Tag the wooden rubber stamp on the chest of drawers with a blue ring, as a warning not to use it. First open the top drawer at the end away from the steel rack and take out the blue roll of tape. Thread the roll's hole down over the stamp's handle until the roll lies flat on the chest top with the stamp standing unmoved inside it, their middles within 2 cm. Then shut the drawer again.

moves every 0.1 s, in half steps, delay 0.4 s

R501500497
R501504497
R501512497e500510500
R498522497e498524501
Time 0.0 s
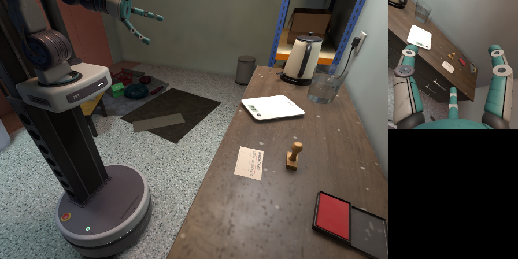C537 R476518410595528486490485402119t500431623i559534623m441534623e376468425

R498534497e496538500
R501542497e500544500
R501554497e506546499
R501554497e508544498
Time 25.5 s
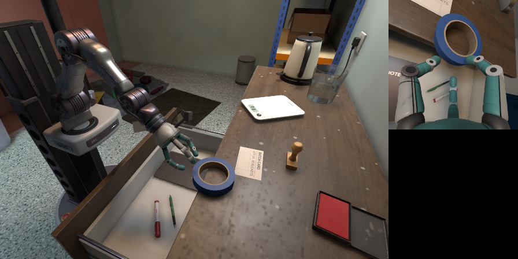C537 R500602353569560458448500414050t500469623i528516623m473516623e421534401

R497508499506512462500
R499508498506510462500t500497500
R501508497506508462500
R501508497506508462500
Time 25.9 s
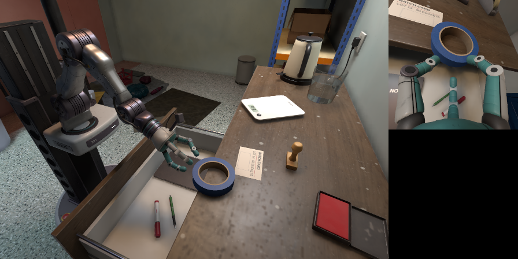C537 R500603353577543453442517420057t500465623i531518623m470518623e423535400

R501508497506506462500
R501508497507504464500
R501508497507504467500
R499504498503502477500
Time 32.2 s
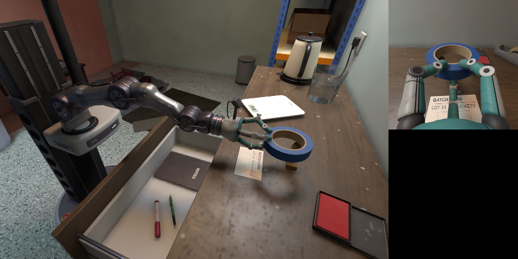C537 R556584359594503465468550420028t500481621i516509621m478513623e450573399

hold
hold
hold
hold
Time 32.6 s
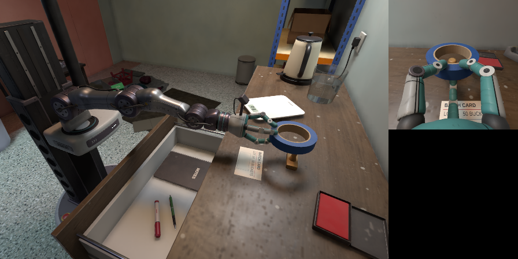C537 R561585364595503468471550418028t500481621i516509621m478513623e452581400

R497506499500500500500
R497514499
R498518501
R498518501
R497520499
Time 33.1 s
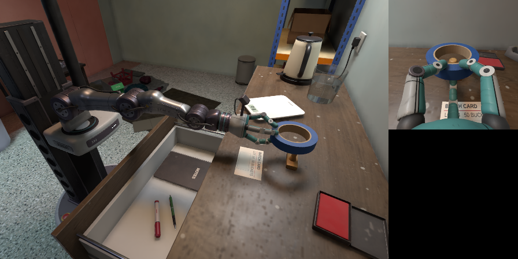C537 R561585364595503468471550418028t500481621i516509621m478513623e453581400

R497522499
R497526499502500503500
R496524500503500505500
R495522498505500509500
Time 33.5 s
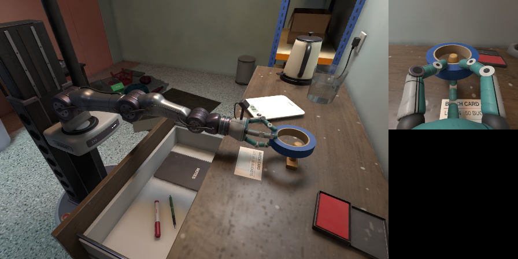C537 R561589364595503468471550418028t500481621i516509621m478513623e453583400

R495518498504500511500
R493516499504500516500
R494510501503500514500
R494504501503500510500
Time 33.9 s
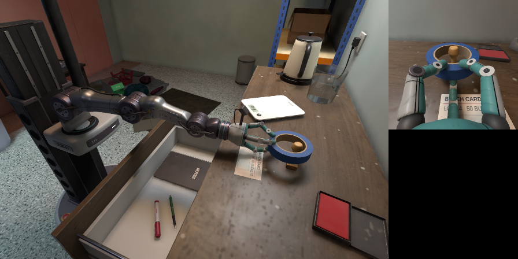C537 R561594364595506468470550419028t500481621i516509621m478513623e453584400

hold
hold
hold
hold
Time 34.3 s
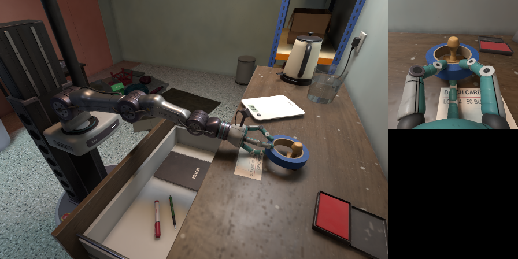C537 R561598364593516468465549420028t500481621i516509621m478513623e453583400

hold
hold
R496498497
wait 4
R497500499
R497502499
R497502499i487492493
Rt500504499i491495496m515491495
Rt500497501i500500499m506497499
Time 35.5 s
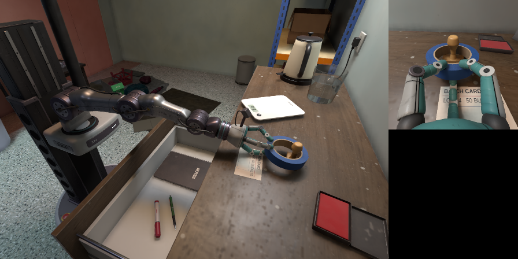C537 R560598364593517468464549421028t500481621i516509621m478513623e453583400

Rt500493502i506504501m499500500
Rt500492502i507504502
Rt500493502i507504502m499500500
R497498499t500492501i508505501m496502500
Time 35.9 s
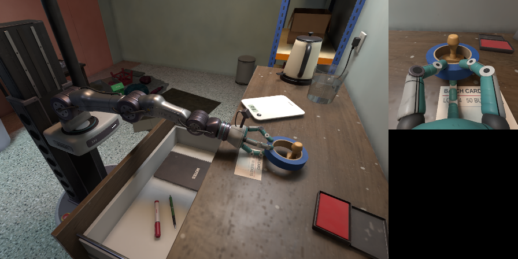C537 R561599364593517468464549421030t500480621i516509621m478513623e453583400

R497496499501500497500t500496500i505503500m495503500
R499494498500500496500t500496500i504502500m493504500
R499494498499500494500t500493500i506504500m489506500
R499492498497500495500t500495500i504502500m491505499
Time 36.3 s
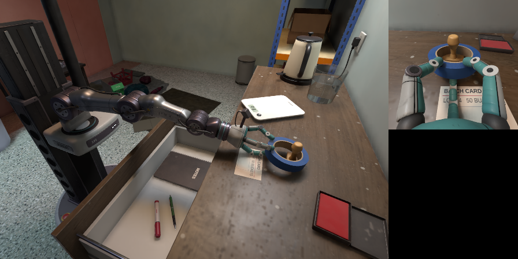C537 R561598364593517468464549421042t500471624i524514623m477514623e453583400

R499492498497500495500t500487500i511507500m483510498
R499490498499500494500t500495500i505503500m490506499
R499490498499500494500t500486500i513508500m481511497
R497490499499500494500t500495500i505503500m487507498
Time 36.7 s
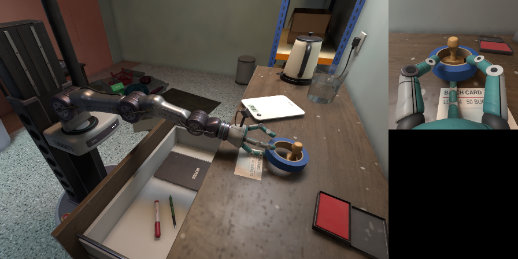C537 R561597364594514468466550420058t500465624i530517623m468518623e453584400

R497488499499500494500t500484500i514508500m478513496
R497488499t500493500i505503500m485509497
R499488498498500497500t500484499i514508499m477513494
R497490499i512507499m478513492
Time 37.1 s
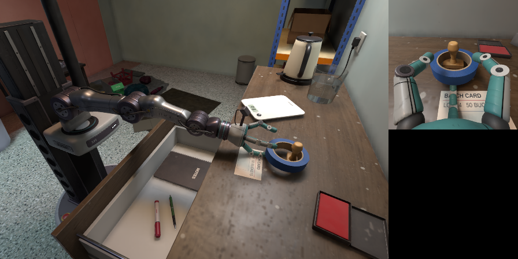C537 R561595364594510468468550420083t500453624i541523624m456525623e453584400

R496494497499500498500t500491499m480511492
Rt500494500
Rt500497500
Rm488507492
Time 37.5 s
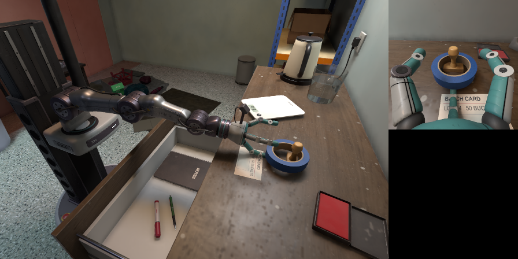C537 R561592364595507468469550419115t500438623i553531624m441534622e453583400

R499504498m488507493
Rm489506493
hold
Rm490505494
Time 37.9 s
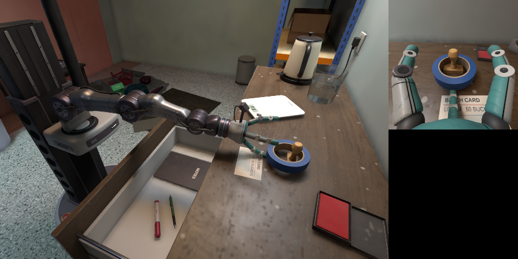C537 R561591364595506468469550419119t500432623i558534623m438536622e453583400

Rm491505494
R497500499
R497498499m492505494
R495496498m492504495
R493498499m494504496
R489498501m495503497
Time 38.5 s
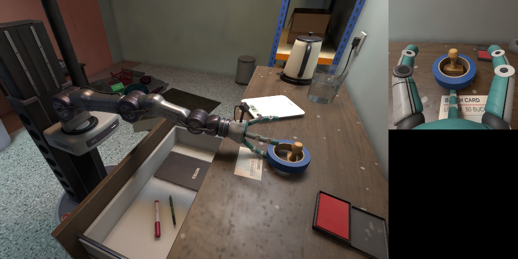C537 R561591364595506468469550419119t500432623i558534623m438536623e453583400

R488498502m496502498
R488498502m497502498
R488498502m498501499
R489498501
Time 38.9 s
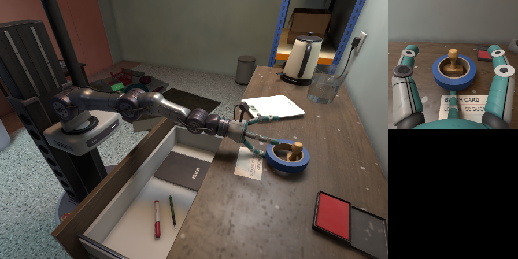C537 R561591364595506468469550419119t500432623i558534623m437536621e452581400

Rm499501499
Rm500500501
Rm501499501
Rm502499501
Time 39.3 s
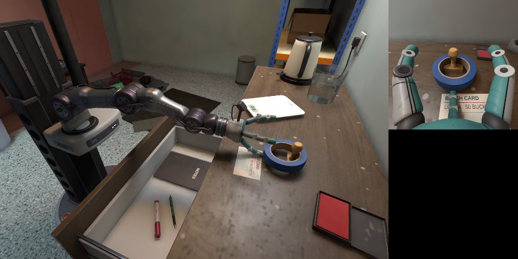C537 R559591365595507468469550419119t500432623i558534623m437536621e451574401

Rm503498501
Rm503498501
Rm503498501
hold
hold
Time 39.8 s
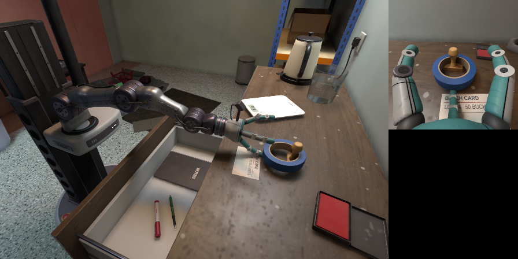C537 R558591365595507468469550419119t500432623i558534623m438536622e451574401

hold
R499500498501500502500
R501500497503500505500m501499501
R501500497503500510500
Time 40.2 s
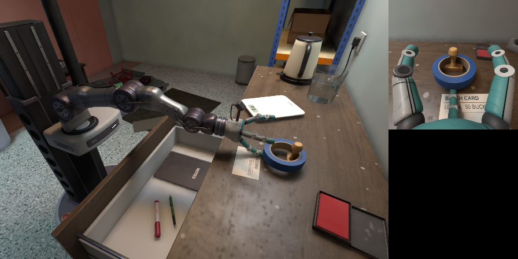C537 R558591365595507468469550419119t500432623i558534623m440534622e451574401

R501500497503500510500
R497498499502500508500
R496498500503500505500
R494498501502500503500
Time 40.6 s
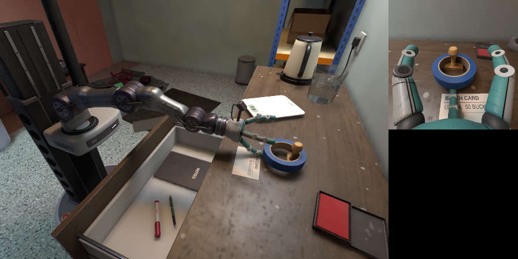C537 R559591365594509468468550420119t500432623i558534623m441534623e451575401

hold
hold
hold
R495498498
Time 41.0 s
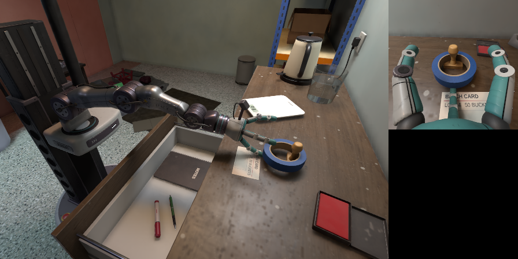C537 R559592365594515468465550421119t500432623i558534623m441534623e451574401

R493498499
R491496500
R491496500
R491498500
R493500499
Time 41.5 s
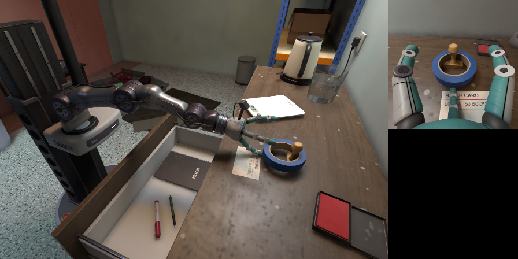C537 R558592365594516468465550421119t500432623i558534623m441534623e451573401

R494498501
R494498501
R492498502
hold
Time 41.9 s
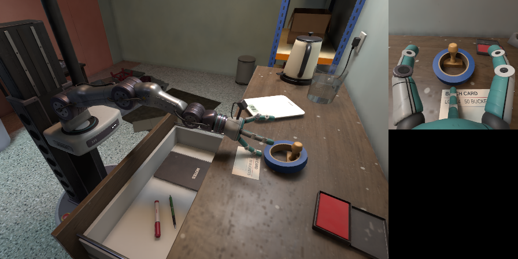C537 R557592365594515468465550421119t500432623i558534623m441534623e450571401

hold
R496498497
hold
hold
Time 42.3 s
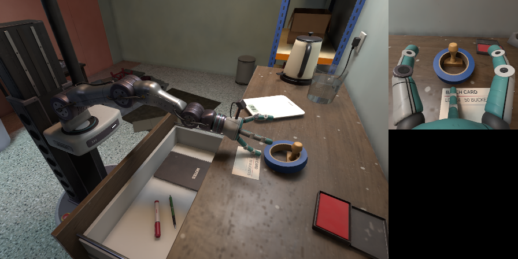C537 R556592366594515468465550421119t500432623i558534623m441534623e450569401

hold
R499498498498500497500
R502496495498500492500
R503496494497500490500
R504498495497500490500
R503500498497500490500
R503500498497500490500
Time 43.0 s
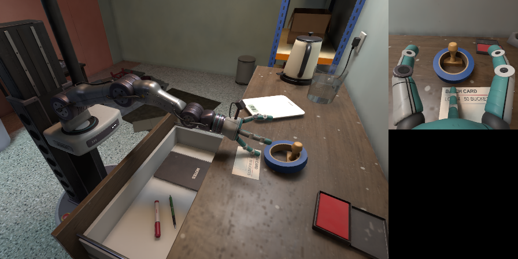C537 R556592365594514468466549420119t500432623i558534623m441534623e450570401

R503498496497500490500
R503498496497500490500
R503500498497500490500
R503500498498500492500
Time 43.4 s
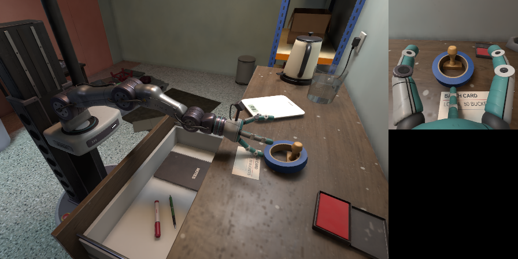C537 R557591365594508468468550419119t500432623i558534623m441534623e451572401

R505498497499500494500
R505498497499500494500
R505500497
R503500498498500497500
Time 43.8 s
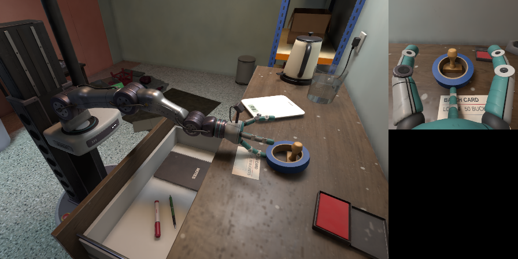C537 R559591364595501468472550418119t500432623i558534623m441534623e452578400

hold
R499498498
hold
R497498499
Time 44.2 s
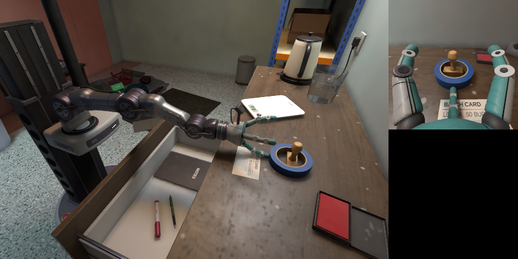C537 R560591364595497468473550418119t500432623i558534623m441534623e453582400

hold
hold
hold
R486496503
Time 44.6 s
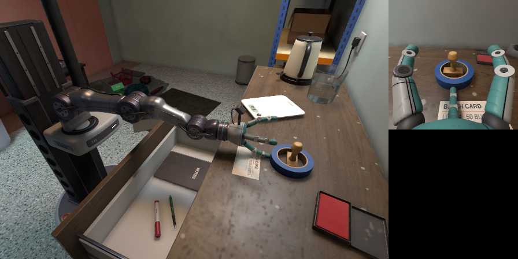C537 R561592364595497468474550417119t500432623i558534623m441534623e453584400

R472492507501500502500
R454478512503500505500
R439470514504500511500t500505500i494497500m505497500
R417472512505502520500t500512500i489494500m510494500
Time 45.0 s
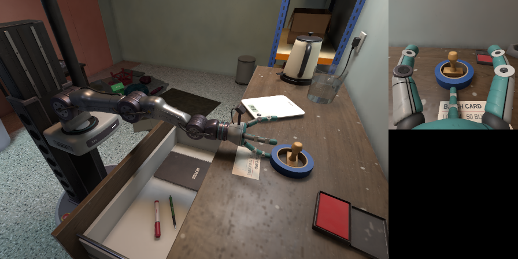C537 R560591364595497468474550417119t500432623i558534623m441534623e453582400

R398484506506504527500t500512500i490494500
R386496502505506529500t500504500i498499500m501500500
R384504498506506531500t500504501i492496501m507496501
R383508496504506532500t500498500i498499500m503499500
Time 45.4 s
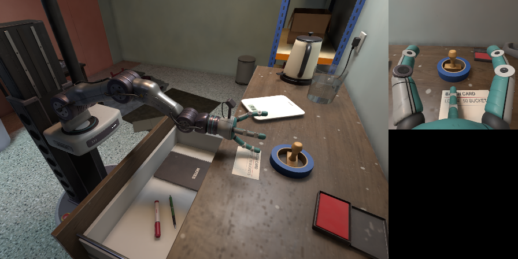C537 R549587367594504467470549419110t500438623i553531623m446531624e446559402

R382508495506508531500t500500499m502499499
R381508493506508531500t500500499i499500500m499501499
R382508495507508533500t500507500i491495500m508496500
R382508495507508533500t500502500i501500500m501500500
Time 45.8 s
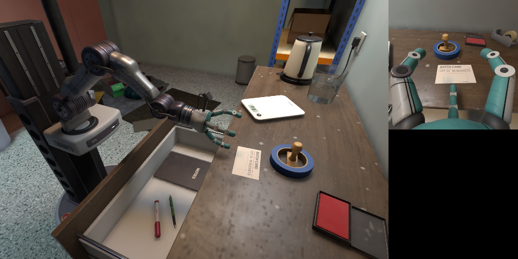C537 R529587368591521465459546421097t500444624i547527624m452528624e435544404

R384510494509510532500
R383510492510510531500
R383510492510510531500
R383508492510512531500
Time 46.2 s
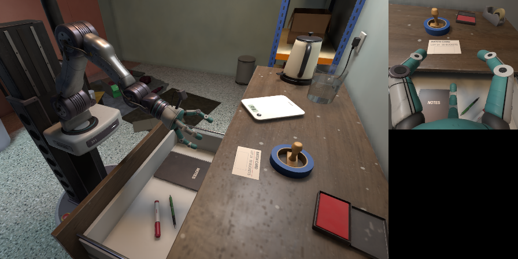C537 R503590367581543461445538426087t500448623i542524624m457525624e416528408

R383510492512512530500
R383510492512514530500
R382514490511516528500
R383516487513516527500
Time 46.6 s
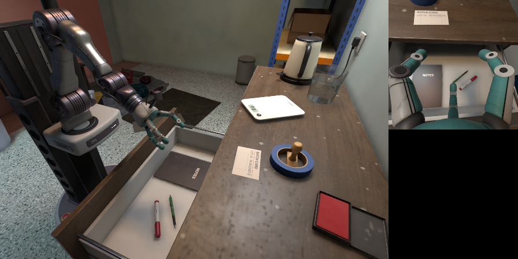C537 R480592367568561459433530432094t500446623i546527623m454527623e401522413

R385520486512518525500
R386524484511520524500
R387530483512522521500
R392538478511522519500
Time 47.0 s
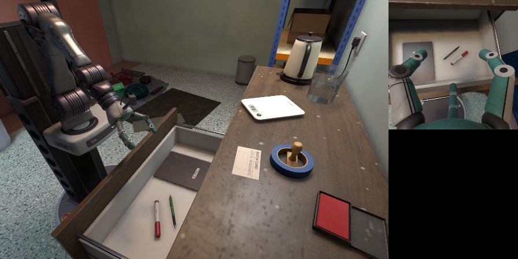C537 R456595366552575459422522441094t500446623i547527623m454527623e390519419

R398548472510522517500
R412562465509522516500
R426572459511520515500
R443580456509516511500
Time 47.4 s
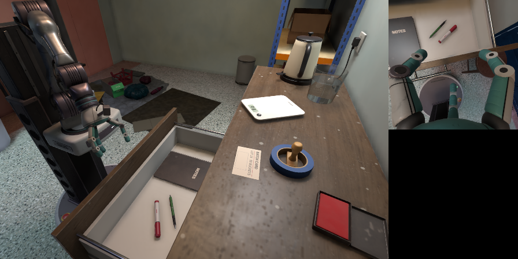C537 R434601365535584459412515454094t500446623i547527623m454527623e384519423

R457580455508512510500
R472566463504508507500
R484546472502506503500
R491524484501502502500
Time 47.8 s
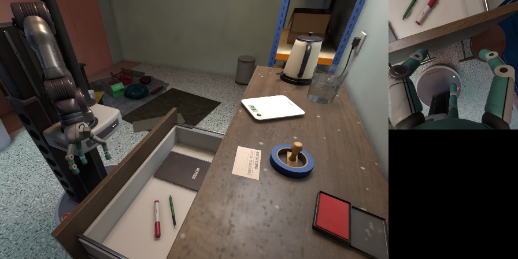C537 R420614358522589460406509467094t500446623i547527623m454527623e389520413

hold
hold
hold
hold
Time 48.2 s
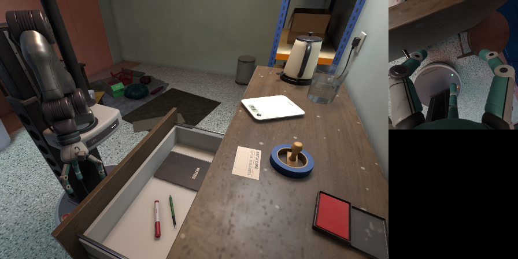C537 R416624353518591462404507471094t500446623i547527623m454527623e394523401

hold
hold
R500502500
R502502499
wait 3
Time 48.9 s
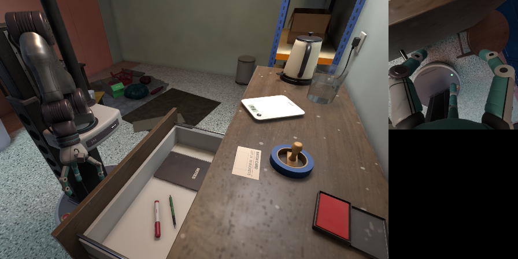C537 R416625353518591462404506471094t500446623i547527623m454527623e394523401

R510502497500498500500
R518504492499496498500
R528506489497494499500
R533508486498494497500
R544510485498500492500
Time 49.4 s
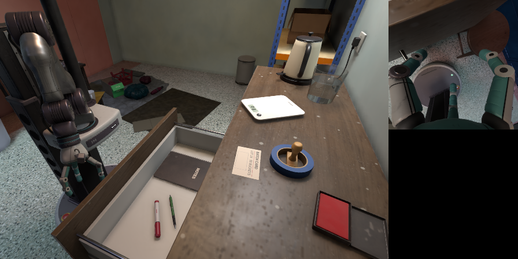C537 R417625353518591462405506471094t500446623i547527623m454527623e394523400

R554510481499508487500
R566510479497518479500
R576514476499524473500t500494500
R584514474500524470500t500494500
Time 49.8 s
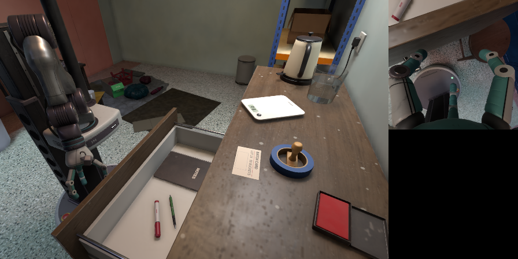C537 R423627350521590461406508468092t500449623i547527623m454527623e398525397

R587512472502522471500t500494500
R590510468500514475500t500494499
R589508466497508479500t500494499
R587508463495500482500
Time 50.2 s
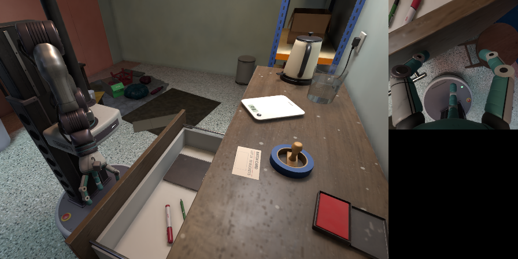C537 R437629346530585457405524481092t500449624i547527623m454527623e405530392

R587506463491498484500t500495499
R589504462493496488500
R589504462496498489500
R587502463500498491500
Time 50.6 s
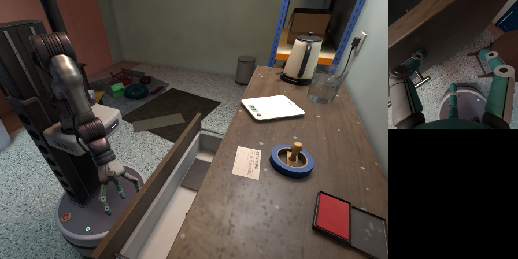C537 R455631339539580454408537487094t500446623i547527623m454527623e414536387

R582502466502500492500
R572500469503500494500
R561500473
R545500482501500497500
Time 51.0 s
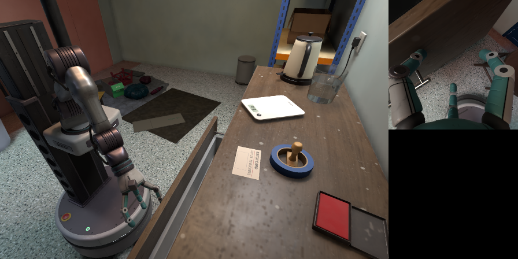C537 R471632332545575452411543484095t500445623i547527623m454527623e420542385

R532500487501500497500t500499500
R523500492t500502501
R518498492499498498500t500503501
R517498493t500503501
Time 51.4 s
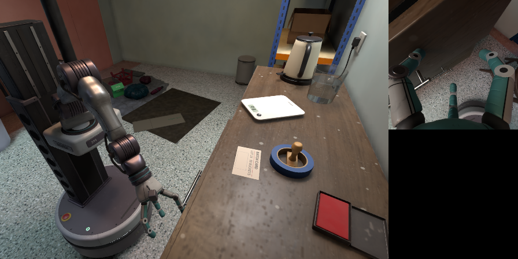C537 R485632325548575454413546485096t500443623i547527623m454527623e427551381

R514498492t500502500
R509500495
hold
hold
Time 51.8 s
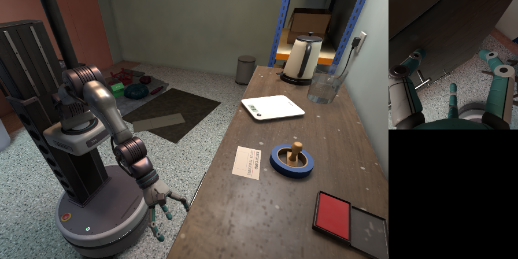C537 R490632324549574454413547484095t500445623i547527623m454527623e429553381

hold
R487494505t500498500
R475486512
R455476523500502500500
R441472530500504500500
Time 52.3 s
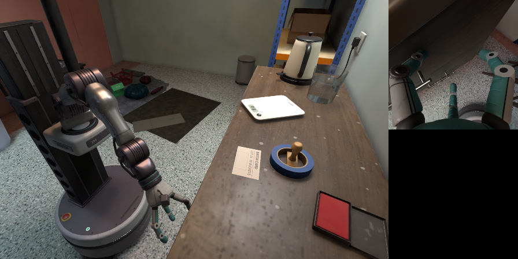C537 R491632323549574454413547484093t500447623i547527623m454527623e430555380

R434468534
R436470533501504502500
R448476527
R464484518
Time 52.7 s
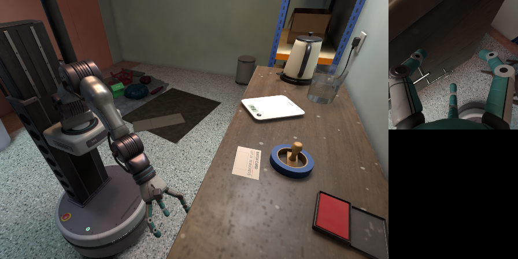C537 R484628327548574453413547485095t500445623i547527623m454527623e425547383

R482492508500502500500
hold
hold
hold
